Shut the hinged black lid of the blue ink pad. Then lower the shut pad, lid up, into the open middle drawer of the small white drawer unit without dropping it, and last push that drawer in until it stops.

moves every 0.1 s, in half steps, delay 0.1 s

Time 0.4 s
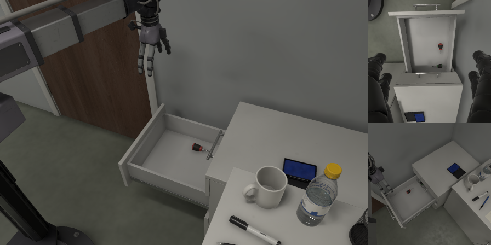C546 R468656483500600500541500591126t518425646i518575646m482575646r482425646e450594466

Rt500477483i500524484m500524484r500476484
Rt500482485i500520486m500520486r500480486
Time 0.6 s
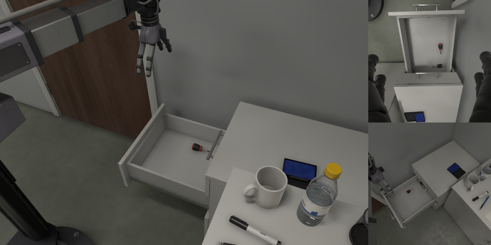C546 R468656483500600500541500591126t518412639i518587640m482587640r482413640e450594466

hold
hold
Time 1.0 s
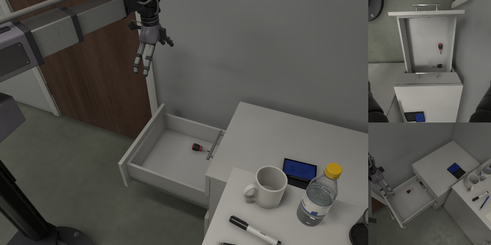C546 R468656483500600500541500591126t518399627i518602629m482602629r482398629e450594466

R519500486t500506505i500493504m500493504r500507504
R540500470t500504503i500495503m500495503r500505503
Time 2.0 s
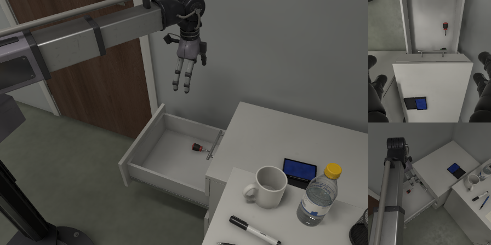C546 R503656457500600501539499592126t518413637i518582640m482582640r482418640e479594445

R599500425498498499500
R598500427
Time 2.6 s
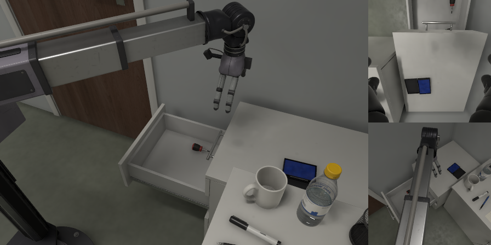C546 R534656434500600502537498593126t518409635i518590635m482590635r482410635e508594426

R599500425500498500500
R599500425
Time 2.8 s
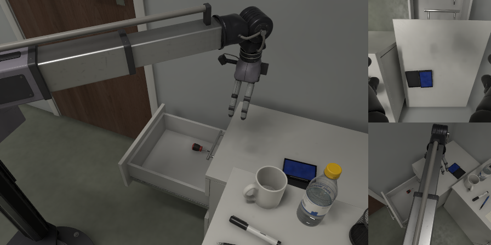C546 R544656427500600502537498593126t518409635i518591635m482591635r482409635e517594420

R601500426500498500500
R601500426
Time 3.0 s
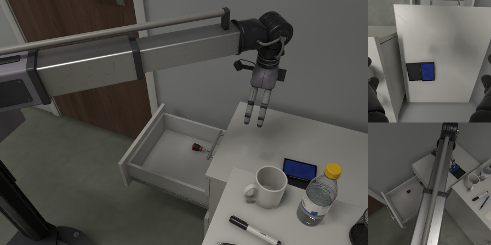C546 R554656419500600502536498593126t518409635i518591635m482591635r482409635e528594413

R599500425499498497500
R597500426499498497500
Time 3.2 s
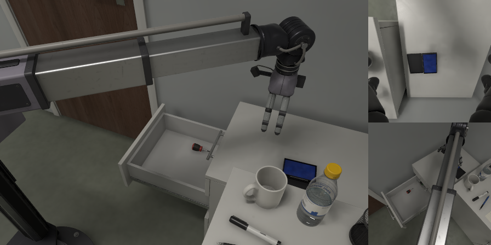C546 R565656411500600502536498593126t518409635i518591635m482591635r482409635e538594406

R591500432
R584500440500498500500
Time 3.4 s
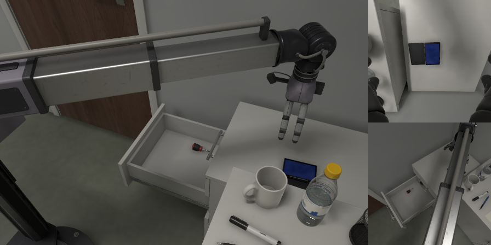C546 R575656404501600502535498594126t518409635i518591635m482591635r482409635e547594400

R566500452
R548500463
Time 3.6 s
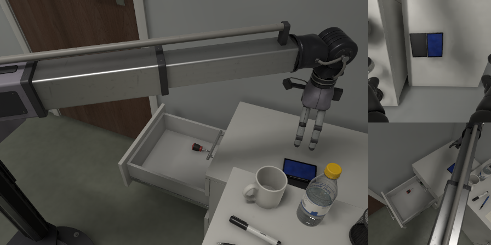C546 R583656398500600502534498594126t518409635i518591635m482591635r482409635e556594394

R526500478
hold
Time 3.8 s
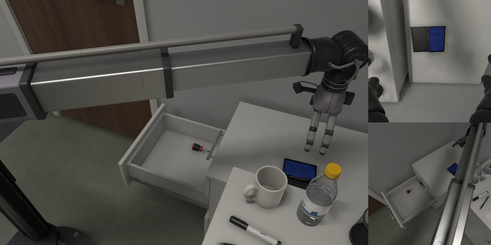C546 R588656395500600502534498594126t518409635i518591635m482591635r482409635e562594391

hold
hold
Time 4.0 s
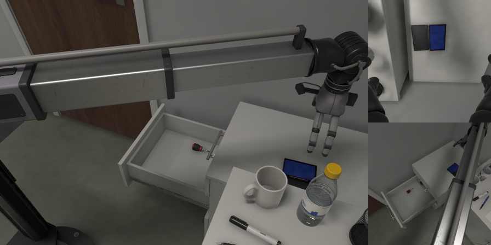C546 R588656394500600502534498594126t518409635i518591635m482591635r482409635e563594390

hold
hold
R500506500
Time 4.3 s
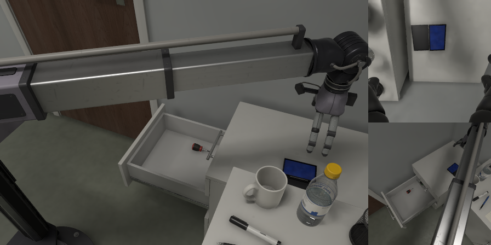C546 R588656394501600502534498594126t518409635i518591635m482591635r482409635e563594390

R500514500e500514500
R502526501e501524498
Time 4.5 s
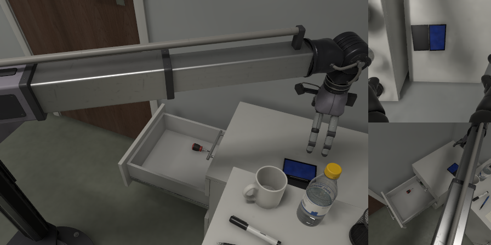C546 R588657394501600502534498594126t518409635i518591635m482591635r482409635e563595390

R502534501e500534500
R500544500e500540500
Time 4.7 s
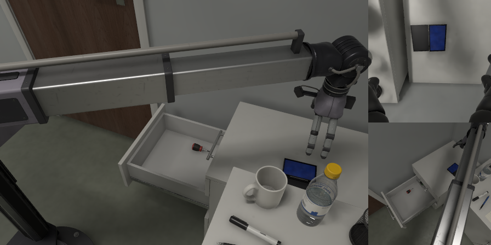C546 R588659394501600502534498594126t518409635i518591635m482591635r482409635e563597390

R500552500e498544499
R500560500e500546500
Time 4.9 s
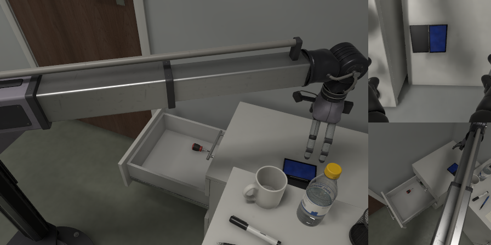C546 R588664394501600502534498594126t518409635i518591635m482591635r482409635e563601390

R500558500e500546500
R500560500e498546499
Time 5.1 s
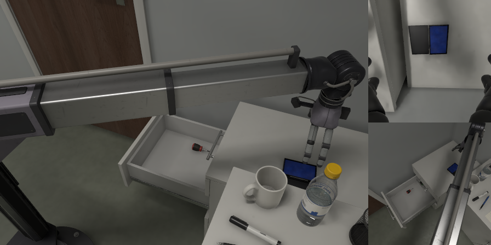C546 R588669394501600502534498594126t518409635i518591635m482591635r482409635e563606390

R500558500e500546500
R500562500e500546500
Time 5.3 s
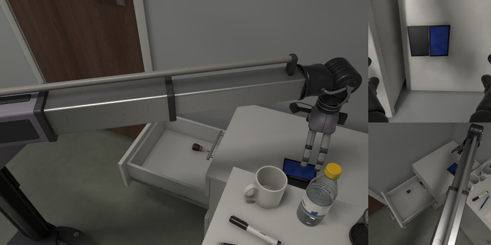C546 R588674394501600502534498594126t518409635i518591635m482591635r482409635e563611390

R500560500e498546499
R500560500e500546500
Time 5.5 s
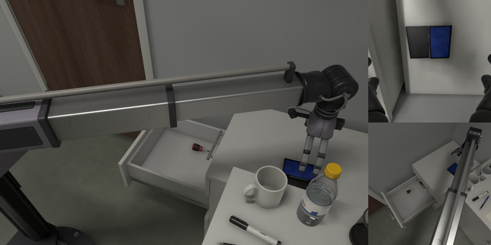C546 R588679394501600502534498594126t518409635i518591635m482591635r482409635e563616390

R500560500e500546500
R500558500e498546499
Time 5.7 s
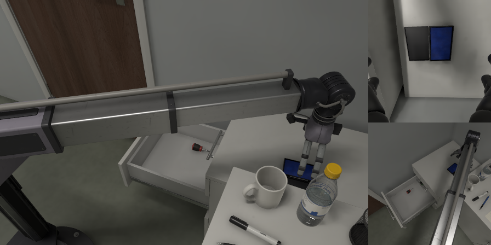C546 R588684394501600502534498594126t518409635i518591635m482591635r482409635e563621390

R500558500e500546500
R500560500e500546500
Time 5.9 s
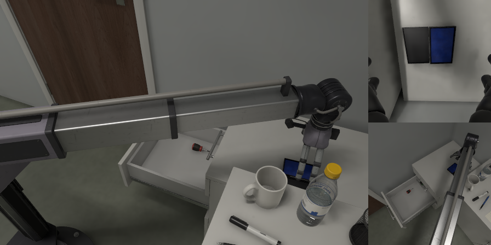C546 R588689394501600502534498594126t518409635i518591635m482591635r482409635e563626390

R500558500e500546500
R500558500e500546500
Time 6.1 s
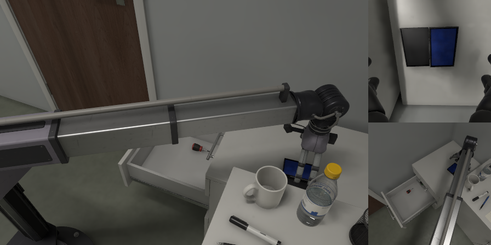C546 R588694394501600502534498594126t518409635i518591635m482591635r482409635e563631390

R500562500e500548500
R500560500e500546500
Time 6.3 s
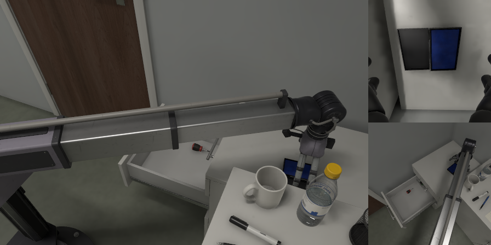C546 R588699394501600502534498594126t518409635i518591635m482591635r482409635e563636390

R500560500e500548500
R500560500e500546500
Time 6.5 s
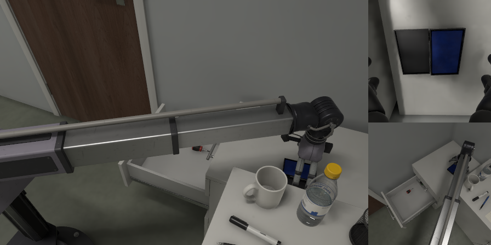C546 R588704394501600502534498594126t518409635i518591635m482591635r482409635e563641390

R500554500e498546499
R500544500e498544499
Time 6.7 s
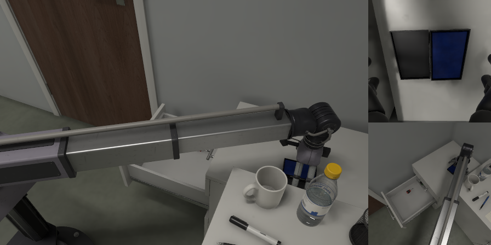C546 R588709394501600502534498594126t518409635i518591635m482591635r482409635e563646390

R500530500e498530499
R500514500e498514499
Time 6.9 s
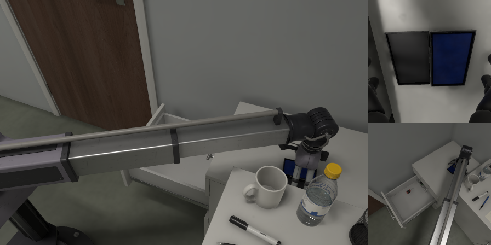C546 R588714394501600502534498594126t518409635i518591635m482591635r482409635e563651390

hold
hold
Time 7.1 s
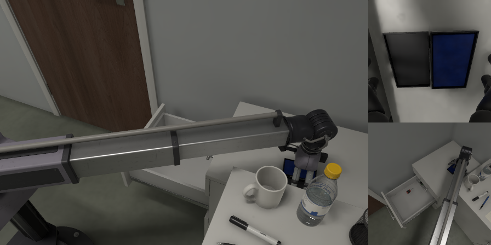C546 R588714394501600502534498594126t518409635i518591635m482591635r482409635e563653390

R500502500
R500510500e500510500
R500522500e500522500
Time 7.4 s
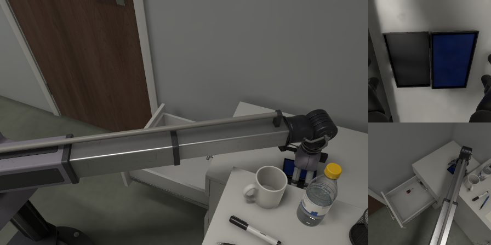C546 R588715394501600502534498594126t518409635i518591635m482591635r482409635e563653390

R500528500e500528500
R500522500e500522500
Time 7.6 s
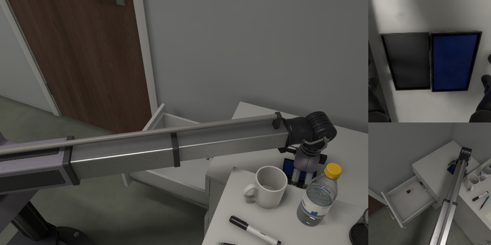C546 R588717394501600502534498594126t518409635i518591635m482591635r482409635e563655390

hold
hold
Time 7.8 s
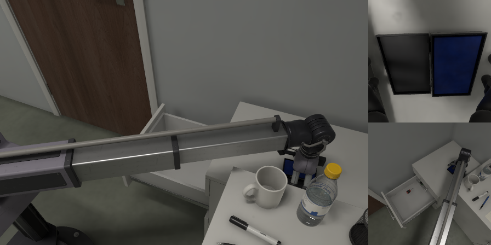C546 R588719394501600502534498594126t518409635i518591635m482591635r482409635e563658390

hold
R502500501t500504504i500496503m500496503r500504503
R504500500t500510507i500494505m500494505r500506505
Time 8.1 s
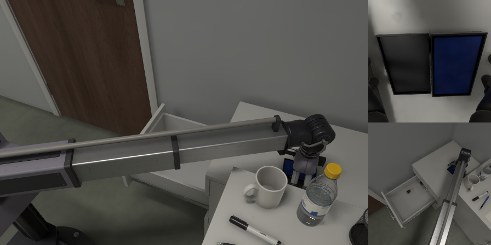C546 R588719394501600502534498594126t518409635i518591635m482591635r482409635e563658390

Rt500511508i500489508m500489508r500511508
Rt500511507i500489507m500489507r500511507
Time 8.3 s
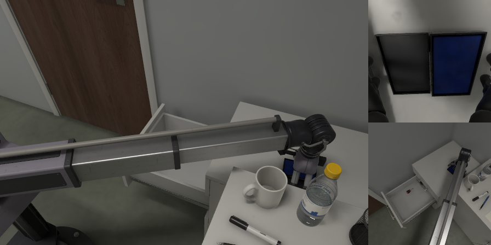C546 R588719394501600502534498594126t518413639i518588638m482588638r482412638e563658390

Rt500509505i500488507m500488507r500512507
Rt500499500i500496502m500496502r500504502
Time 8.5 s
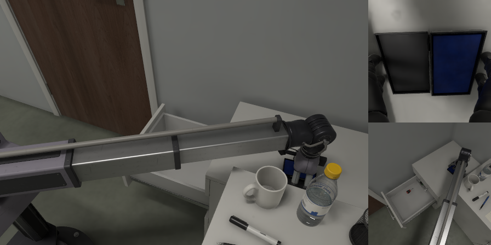C546 R589719394501600502534498594126t518420643i518581642m482581642r482419642e563658390

Rt500501500i500495502m500495502r500505502
Rr500504501
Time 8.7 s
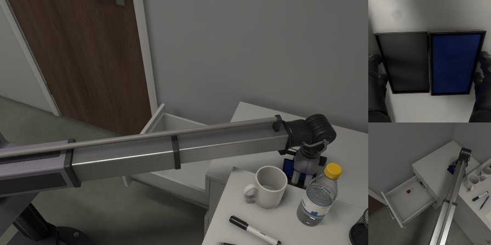C546 R589719394501600502534498594126t518420644i518579644m482579644r482421644e563658390

Rt500503500i500496501
Rm500497501
Rr500505502
hold
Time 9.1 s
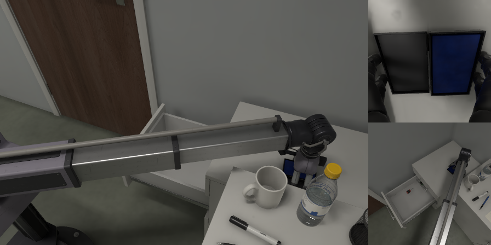C546 R589719394501600502534498594126t518421643i518578643m482579644r482421643e563658390

hold
R500492500e500492500
R500482500e500482500
R500476500e500476500
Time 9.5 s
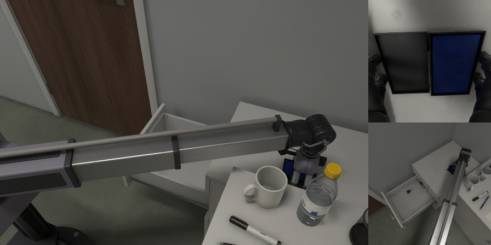C546 R589719394501600502534498594126t518421643i518578643m482579644r482421643e563657390

R500484500e500484500
Rt500502501r500503501
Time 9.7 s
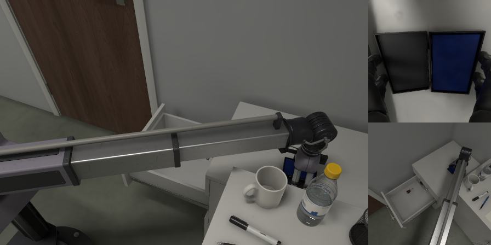C546 R589716394501600502534498594126t518422643i518578644m482578644r482422644e563655390

hold
hold
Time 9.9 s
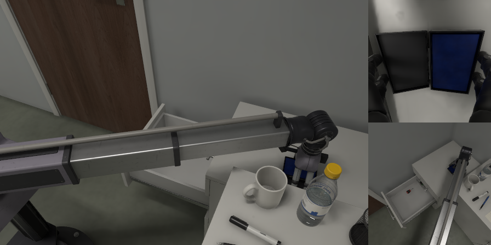C546 R589715394501600502534498594126t518422643i518578644m482578644r482422644e563654390

Rt500502501
Ri500498501
R501500503495500502500
R503500504486500504500
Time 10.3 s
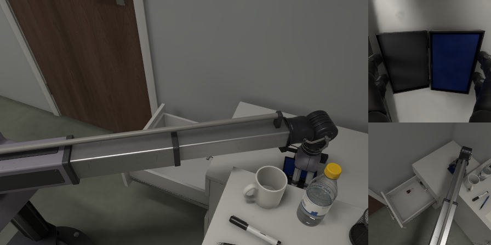C546 R589715394501600502534498594126t518422644i518578644m482578644r482422644e563654390

R502498505480500507500
R502496505477500508500
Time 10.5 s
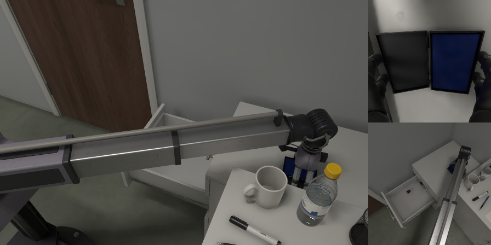C546 R589715395499600498534502594126t518422644i518578644m482578644r482422644e564654392

R503494506476500510500
R502492508479500509500
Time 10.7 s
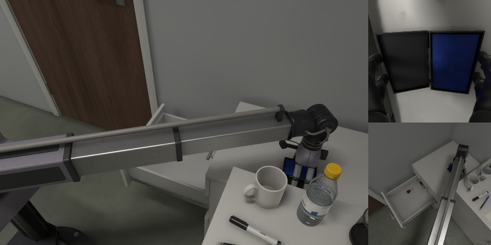C546 R589715395497599490534511593126t518422644i518578644m482578644r482423644e566654397

R503494506483500506500t500504502i500495502m500495502r500505502
R501496503489500503500i500496502m500496502r500504502
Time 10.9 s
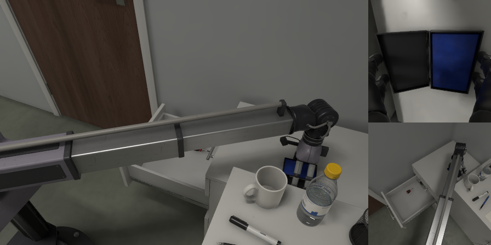C546 R589714396493598482533519592126t518423644i518577644m482578644r482423644e568654402

R500498500t500501501i500499501m500499501r500501501
R499498497t500499499i500501499m500501499r500499499
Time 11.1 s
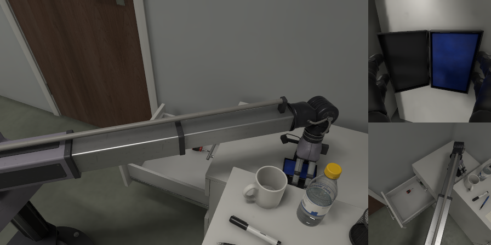C546 R589714396492597478533524591126t518424645i518577644m482577644r482424644e569654405

R499500497502500501500t500498499i500502499m500502499r500498499
R499502497504500500500t500497498i500503498m500503498r500497498
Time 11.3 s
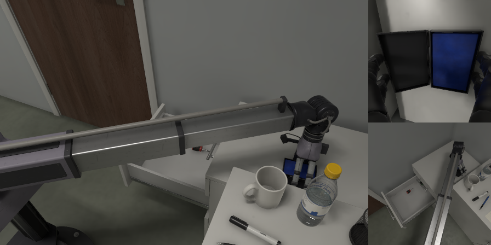C546 R589714395492597477533524591126t518423645i518578644m482578644r482423645e569654405

R499506497509500496500t500496498i500503498m500503498r500496498
R499506497515500494500t500494496i500504497m500504497r500495497
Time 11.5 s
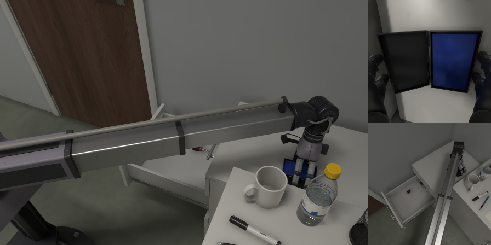C546 R589714395492597478533523592126t518422644i518579643m482579643r482422644e569654404

R497506496517500494500t500495497i500504498m500504498r500496498
R500506496517500494500r500497498
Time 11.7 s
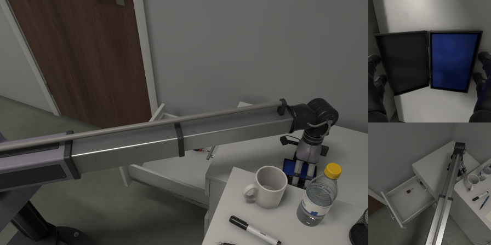C546 R589715395494598483533518593126t518419642i518581642m482581642r482420642e568654401

R499504497512500495500i500502499m500502499r500498499
Rr500498499
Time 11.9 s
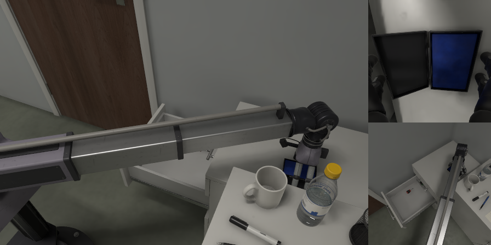C546 R589715395496599489534512593126t518416640i518583641m482583641r482418641e567654397

Ri500501500
Rm500501500
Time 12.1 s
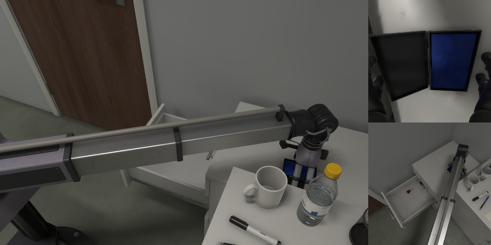C546 R589715395497600492534509594126t518416640i518584640m482584640r482417641e566654396

Rt500501501m500500501r500500501
Rt500507505i500494504m500494504r500506504
Rt500511506i500492504m500488506r500512506
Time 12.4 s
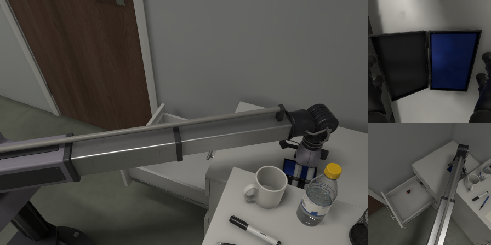C546 R589715395497600491534509594126t518416640i518585641m482584641r482416641e566654396

Rt500511505i500487505m500487505r500513505
Rt500509503i500488504m500489503r500511503
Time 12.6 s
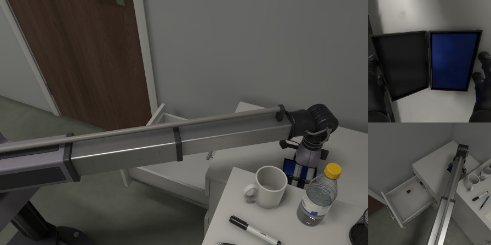C546 R589715395497600491534509594126t518423645i518579644m482578644r482422644e566654396

R503498504496500503500t500497499i500497502m500496502r500502501
R503498506492500502500t500501501i500491504m500489505r500508504
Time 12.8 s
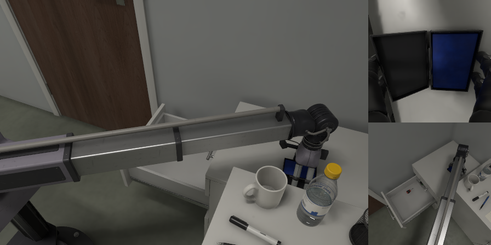C546 R589715395497600491534509594126t518425645i518577644m482577644r482424644e566654396

R502498508489500503500t500507502i500484505m500482506r500516505
R502498508488500505500t500510503i500485505m500483505r500518506
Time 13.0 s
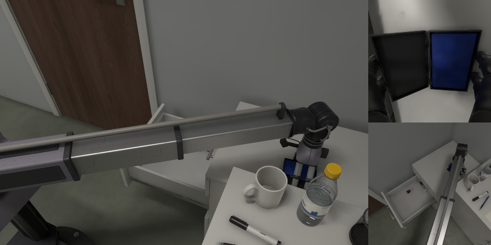C546 R589715395496599488534513593126t518423645i518576645m482576645r482423644e567654398

R504498509485500506500i500487504m500485505
R504496509485500506500m500486504
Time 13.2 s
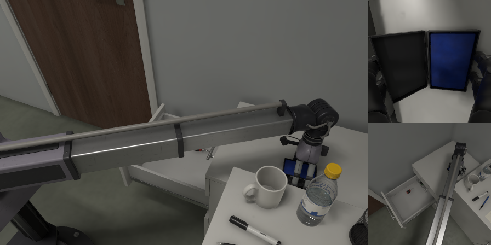C546 R589714396494599484533517593126t518426645i518573646m482573646r482426645e568654401

R505496512485500506500
R506496517488500505500
